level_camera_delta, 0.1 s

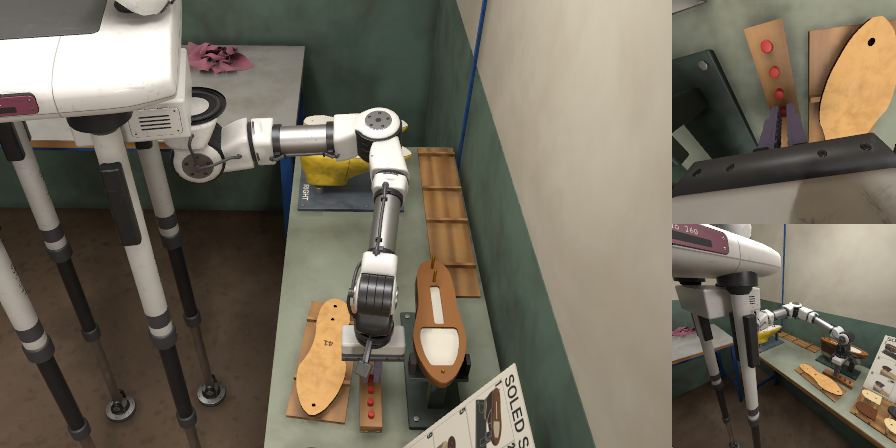R 68 1003 690, 0 100 0, -100 0 2, 9. Base. Camera 1041, 0 67 74, 100 0 0

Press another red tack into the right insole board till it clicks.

R500490500500500500491 B500500500
